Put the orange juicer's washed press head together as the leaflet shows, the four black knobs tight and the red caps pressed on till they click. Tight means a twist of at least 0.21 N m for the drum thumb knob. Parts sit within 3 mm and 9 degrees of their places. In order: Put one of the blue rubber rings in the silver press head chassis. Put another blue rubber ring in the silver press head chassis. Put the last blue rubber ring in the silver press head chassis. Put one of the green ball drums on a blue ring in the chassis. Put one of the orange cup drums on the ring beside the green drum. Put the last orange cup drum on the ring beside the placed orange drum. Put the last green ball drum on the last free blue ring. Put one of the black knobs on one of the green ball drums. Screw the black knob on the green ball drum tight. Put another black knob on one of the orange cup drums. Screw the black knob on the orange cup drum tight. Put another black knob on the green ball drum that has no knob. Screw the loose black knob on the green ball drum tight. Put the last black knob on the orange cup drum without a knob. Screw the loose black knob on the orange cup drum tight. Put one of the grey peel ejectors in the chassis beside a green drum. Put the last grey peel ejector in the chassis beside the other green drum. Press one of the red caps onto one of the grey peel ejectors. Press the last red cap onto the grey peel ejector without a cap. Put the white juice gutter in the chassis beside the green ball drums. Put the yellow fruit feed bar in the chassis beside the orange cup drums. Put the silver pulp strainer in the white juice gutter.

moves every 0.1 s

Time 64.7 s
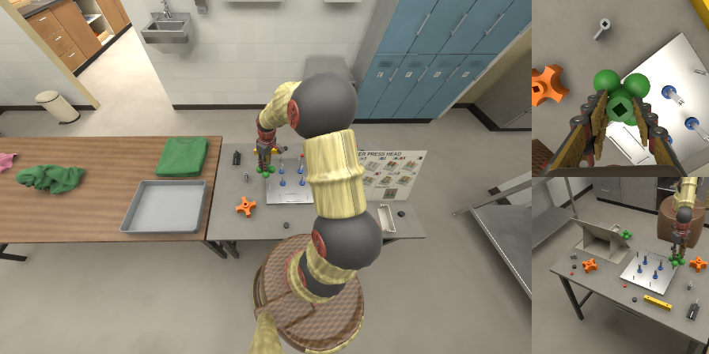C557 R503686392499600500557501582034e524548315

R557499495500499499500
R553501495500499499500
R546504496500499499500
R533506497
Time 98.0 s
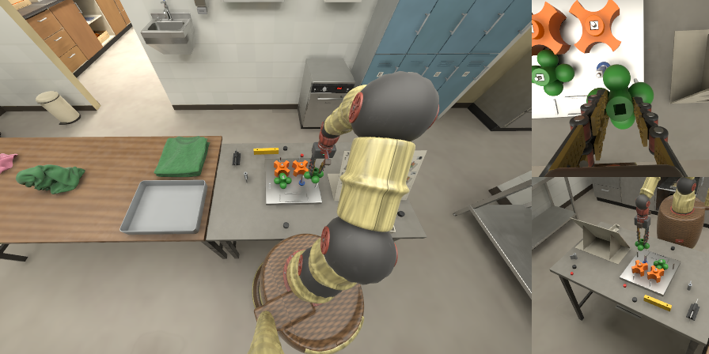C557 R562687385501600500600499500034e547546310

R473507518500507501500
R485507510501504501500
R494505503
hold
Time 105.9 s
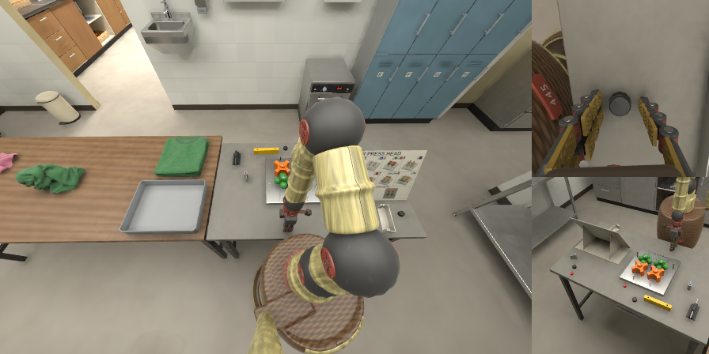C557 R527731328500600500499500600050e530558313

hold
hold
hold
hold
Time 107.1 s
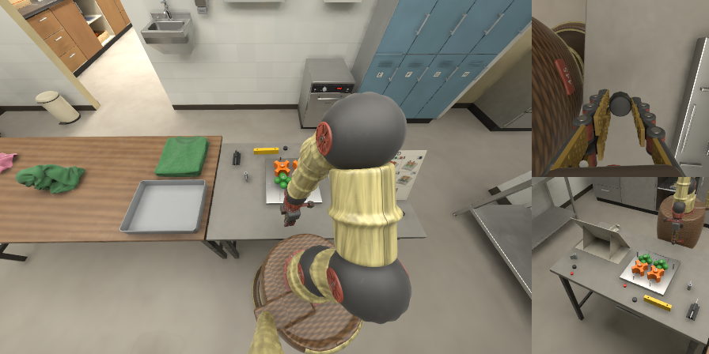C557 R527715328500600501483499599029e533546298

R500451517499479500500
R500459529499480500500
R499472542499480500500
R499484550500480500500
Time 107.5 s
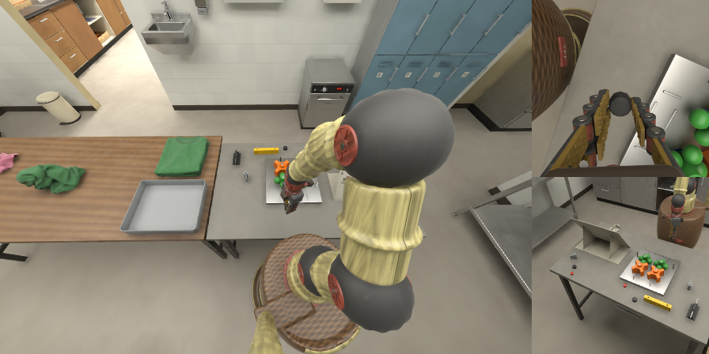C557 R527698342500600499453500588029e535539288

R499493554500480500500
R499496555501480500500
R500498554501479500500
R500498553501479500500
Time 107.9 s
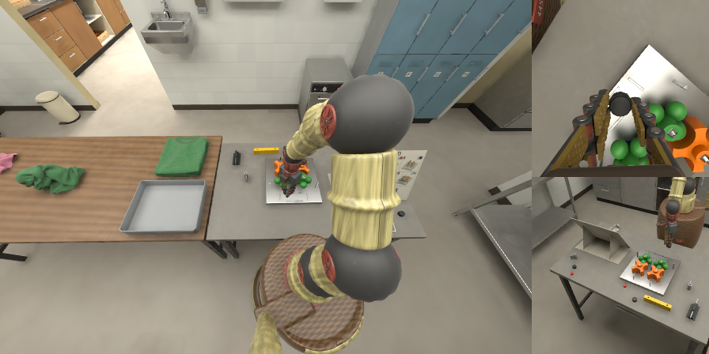C557 R527697363500600499430501571029e534542301

R499499554501480500500
R498499553502481500500
R499502548501482501500
R499504541501484501500
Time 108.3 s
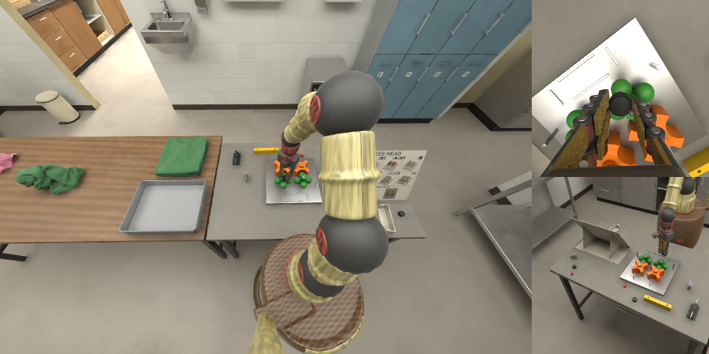C557 R526698383500600499413500550029e533548315

R500507528501488500500
R500508516502492500500
Re499511505
R500500500501499500500
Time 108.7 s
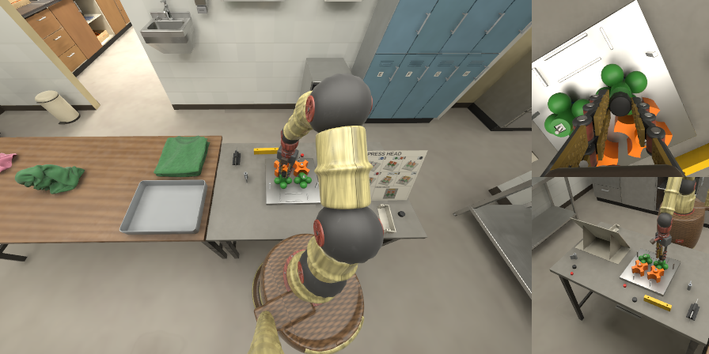C557 R526701389500600500409500541029e533552321

hold
hold
hold
hold
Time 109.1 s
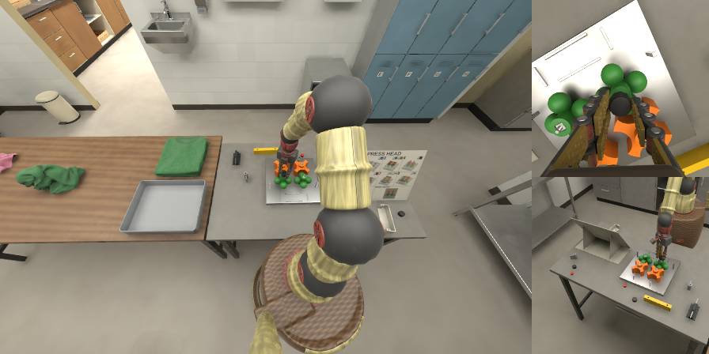C557 R526701390500600500409500541029e533552321

hold
R500498498
hold
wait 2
R500502500
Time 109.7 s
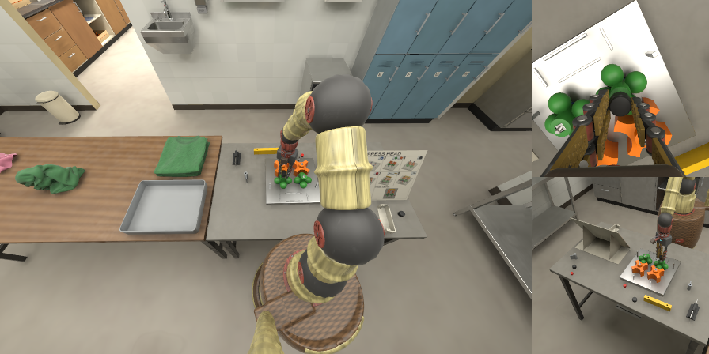C557 R526701390500600500409500541029e533552321

R500506500
R500508499
R500507499
R500506499
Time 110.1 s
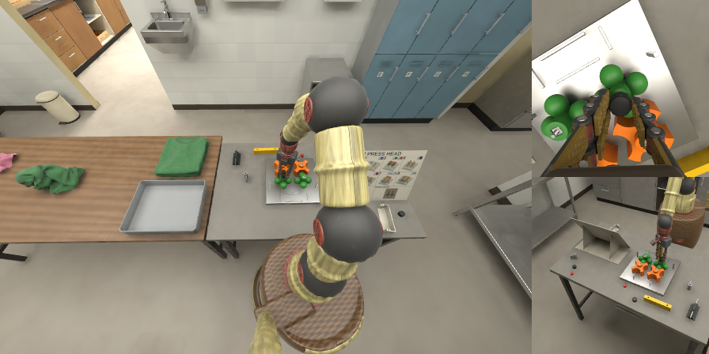C557 R526704390500600500409500541029e532554323

R500505499
hold
R500501499
hold
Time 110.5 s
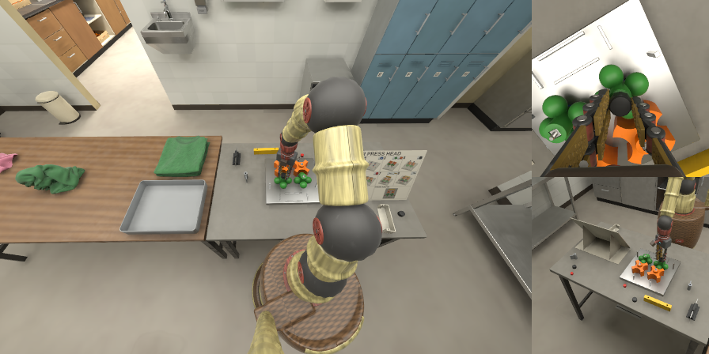C557 R525705390500600500409500541029e532555324

hold
R500501498500508500500
R500501498500518500500
R500501498500534500500
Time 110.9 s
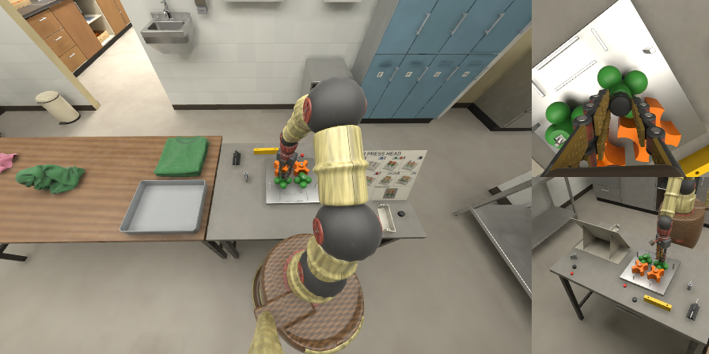C557 R525705390500600500417500555029e532555324

R500501498500548500500
R500501498500557500500
R499501498500559500500
R499501498500559500500
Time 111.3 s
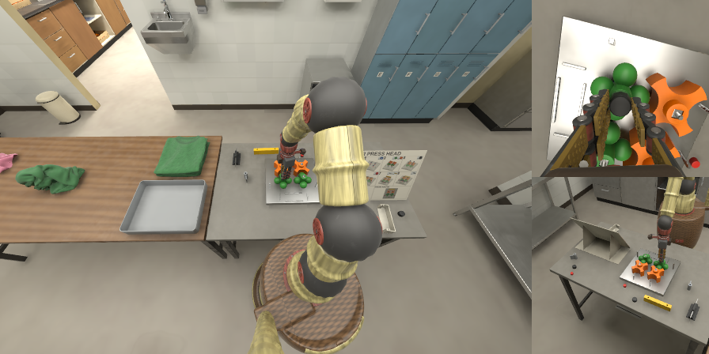C557 R525705390500600500479500598029e532555324

R499501499500559500500
R499501499500559500500
R499501499500559500500
R499501500500559501500
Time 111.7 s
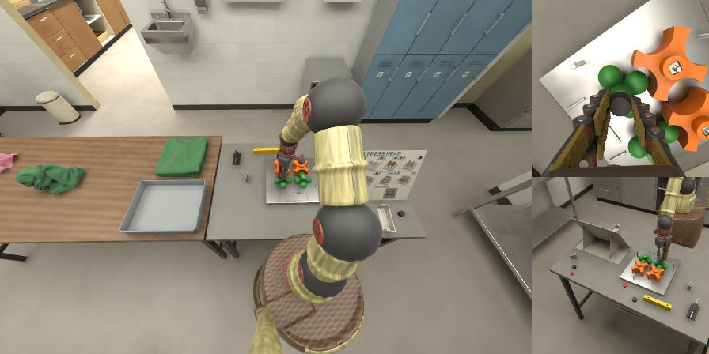C557 R525705390501600500557500582029e532555324

R499501500500559501500
R499501500500559500500
R500500500500559500500
R500500500501559500500
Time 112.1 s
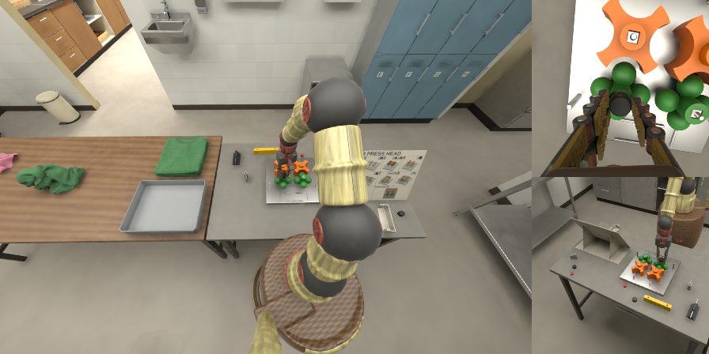C557 R525705390500600499599500515029e532555324

R500500500501559500500
R500500500501558500500
R501500500500558500500
R501500500500559500500
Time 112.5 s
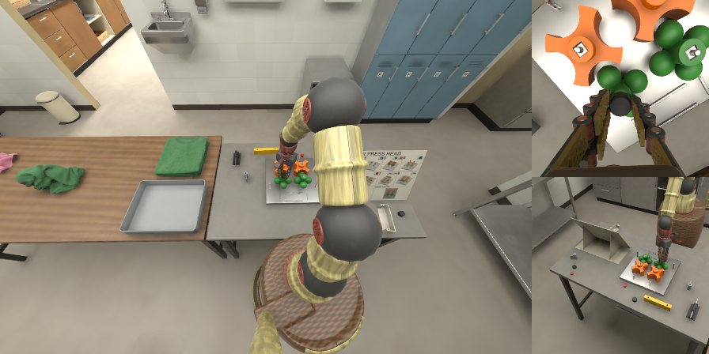C557 R525705390500600499579500439029e532555324

R501500500501559500500
R501500500501559500500
R501500500500559500500
R502500500500559500500
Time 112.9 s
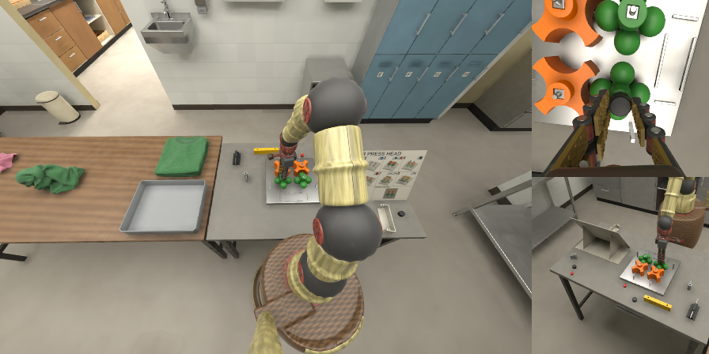C557 R525705390500600500509500400029e532555324

R502500499500559500500
R502500499500559500500
R502500499500555500514
R502500498500536500512
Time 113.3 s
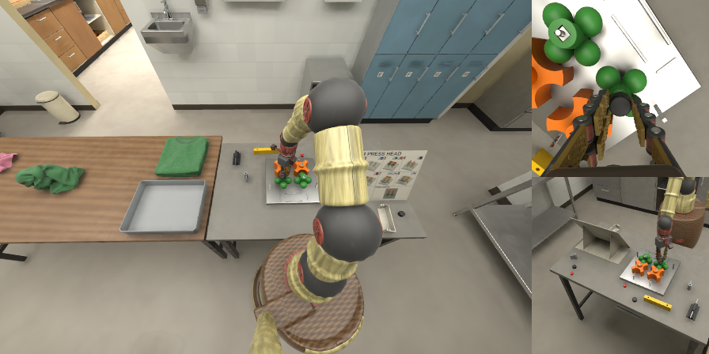C557 R525705390500600500443500418029e532555323

R501500498500515500500
hold
hold
hold
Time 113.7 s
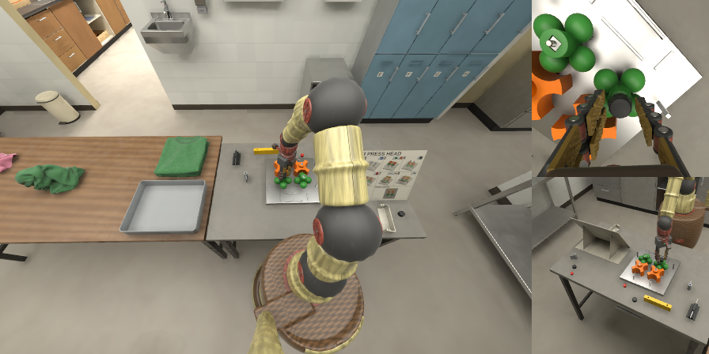C557 R525706389500600500433500426041e532555323

R501498499500496500500
R501498499500477500500
R500498500500456500500
R500499499500443500500
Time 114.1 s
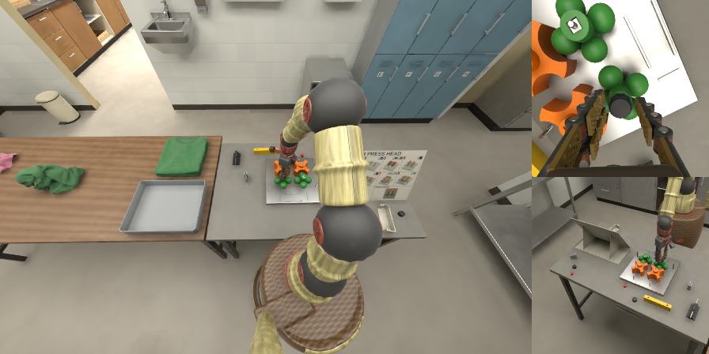C557 R525706390500600500467500406041e532555324

R500499499501440500500
R500498499501440500500
R500498499500440500500
R501499499500440500500
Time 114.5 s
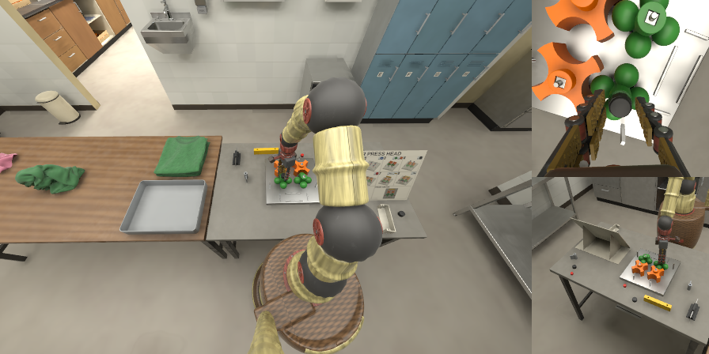C557 R525706390500600500539500408041e532555323

R501499499500441500500
R500498499500441500500
R500498499500440500500
R500499499500440500500
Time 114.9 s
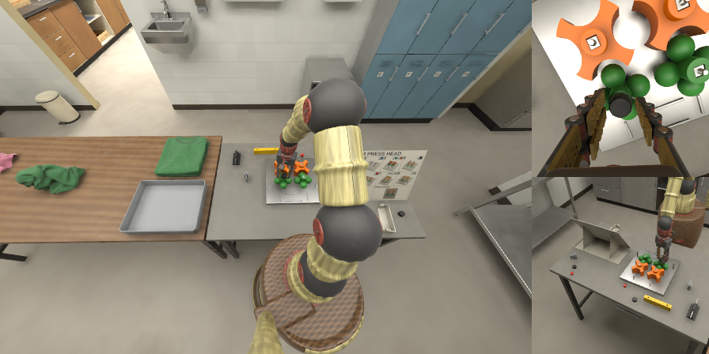C557 R525706389500600500595500467041e532555323

R501499499500440500500
R500499499501440500500
R500498500501440500500
R500498499500441500500
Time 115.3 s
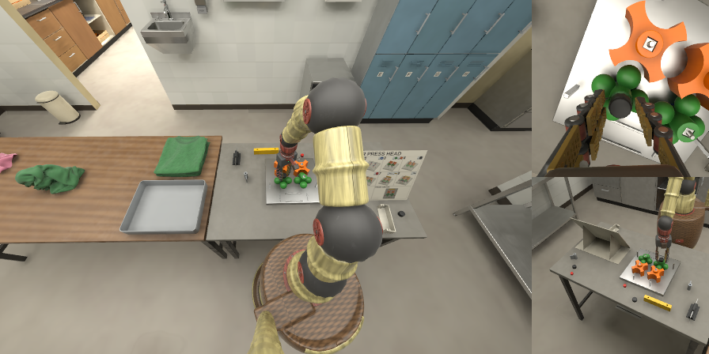C557 R525706390500600500582500558041e532555323

R500498499500441500500
R500499499500440500500
R501499499500440500500
R501499499500440500500
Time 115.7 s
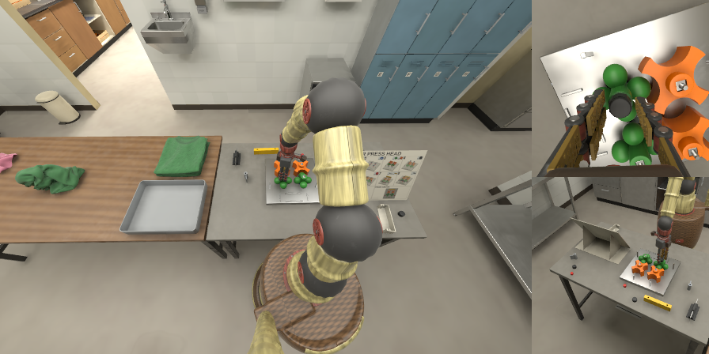C557 R526706390500600500512500599041e532555323

R500498499500441500500
R500498499501441500500
R500498499501440500479
R501499499500440500500
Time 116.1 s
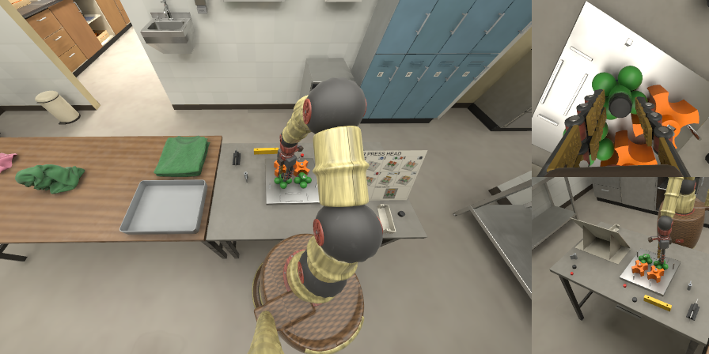C557 R526706390500600500434500575041e532555323

R500499499500444500500
R500499499500464500500
R500498499500485500500
hold
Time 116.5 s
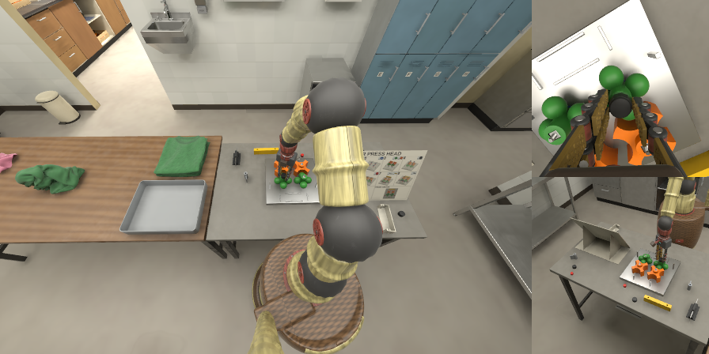C557 R525706390500600500409500541030e532555323

hold
hold
hold
hold
R501498499500523500500
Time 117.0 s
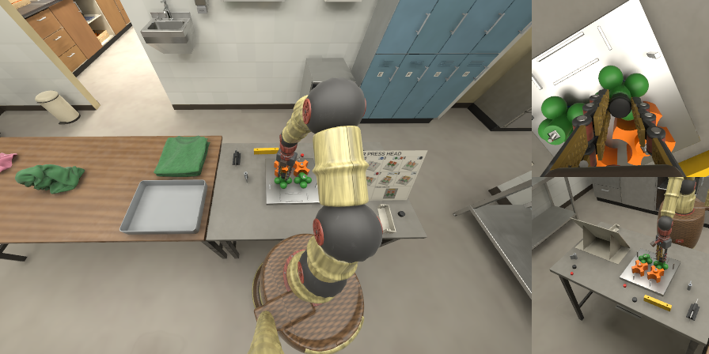C557 R525706390500600500409500541029e532555323

R501498499500546500500
R501498499500559500500
R501498499500560500500
R501498498500560500500
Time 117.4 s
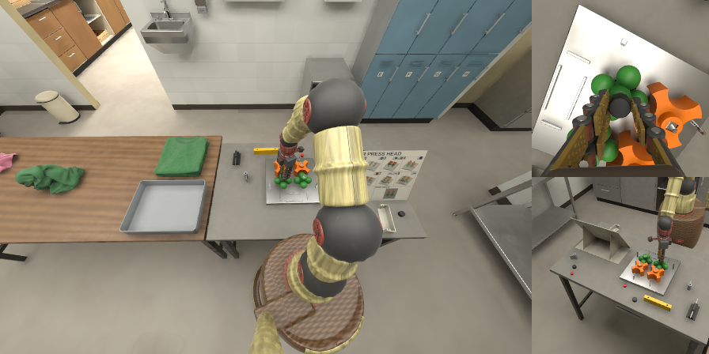C557 R526706390500600500459500591029e532555323

R501498498500560500500
R500498498500560500500
R500498498500560500500
R500498498500560500500
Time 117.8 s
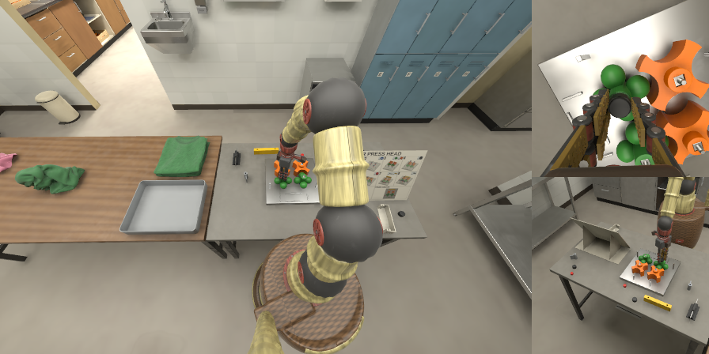C557 R525706389500600500540500592029e532555323

R500498498500560500500
R500498499500560500500
R500498499500559500500
R500498499500559500500
